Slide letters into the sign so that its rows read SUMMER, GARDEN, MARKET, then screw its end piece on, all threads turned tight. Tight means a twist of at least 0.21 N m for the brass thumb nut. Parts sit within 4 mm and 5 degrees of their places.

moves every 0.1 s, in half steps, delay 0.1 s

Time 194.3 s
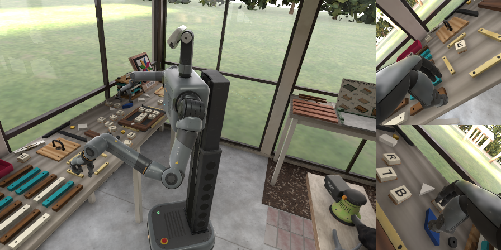C531 R386707681499600493400500503047t517515624i526579625m506579624r487541567e488640649 L390704465500600500594500466044t517484624i526423625m506423625r487460567e497680442

R446508519508538498500
R450508517508536498500
R456506515508530498500
R472506511506520500500
R488502506504510500500
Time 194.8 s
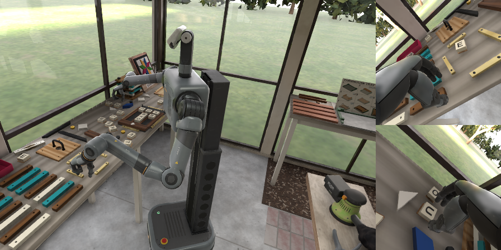C531 R374709685500600498405500531047t517515624i526579625m506579624r487541567e479641648 L390704465500600500594500466044t517484624i526423625m506423625r487460567e497680442

hold
hold
hold
hold
R498512496
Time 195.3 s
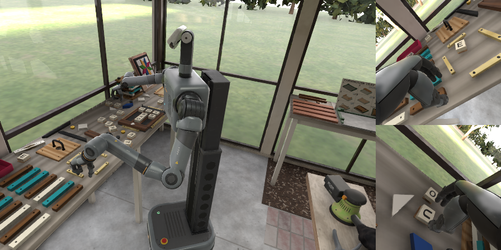C531 R372709686500600500406500535047t517515624i526579625m506579624r487541567e477642648 L390704465500600500594500466044t517484624i526423625m506423625r487460567e497680442

R496522494
R496528494500498500500
R496526496
R498526498
R500524500
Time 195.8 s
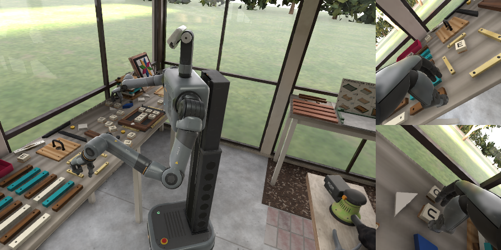C531 R371715685500600500406500534047t517515624i526579625m506579624r487541567e475646646 L390704465500600500594500466044t517484624i526423625m506423625r487460567e497680442

R502520500
R502516502t500503500i500497500m500497500
R500510502t500505500i500495500m500495500
R500506500t500505500
Rt500505500i500495500m500495500
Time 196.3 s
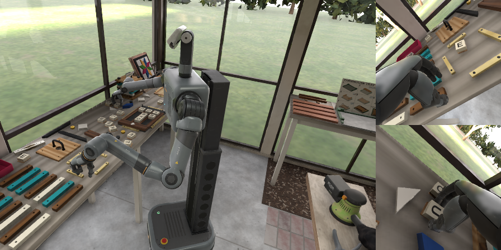C531 R371720685500600500406500534041t517518624i526575625m506575624r487541567e474647645 L390704465500600500594500466044t517484624i526423625m506423625r487460567e497680442

Rt500504500i500495500m500495500
Rt500500499i500499500m500499500
Rt500507499i500498500m500498499r500500499
R500498500t501516497i500495499m500495498r500500497
R500482498t502521496i499491498m500492497e504484508
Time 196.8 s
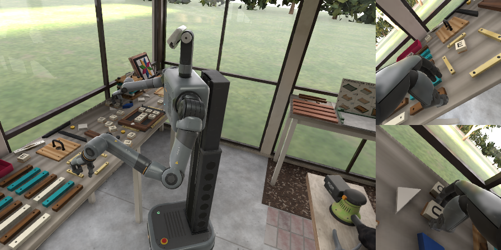C531 R371720685500600500406500534037t517519623i526573625m506573624r487541566e474647645 L390704465500600500594500466044t517484624i526423625m506423625r487460567e497680442

R500462498t502519496m500491497r500500497
R508440498500494500500t502519496i499489498m500489497r500500497
R520432498500486500500
R534448499500474500500r500500497
R544474499498466498500r500500497
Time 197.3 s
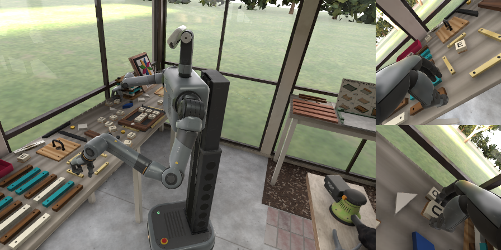C531 R374707685500600501404500528035t517521624i526572625m506572624r487541562e481638650 L390704465500600500594500466044t517484624i526423625m506423625r487460567e497680442

R548492501498464498500
R548498501500462500500t502520495m500491497r500501497
R550502499500462500500
R548500499500462498500
R548500501500464498500r500501499
